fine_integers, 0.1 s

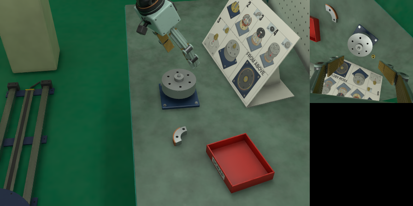R 893 201 159, 41 10 -91, -47 88 -12, 140. Camera 724 -930 999, 5 73 -68, 100 -9 -3
89289,20093,15902,-6853,26144,-135,14015

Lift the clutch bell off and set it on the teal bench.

88911,18578,15607,-5150,25893,116,14017
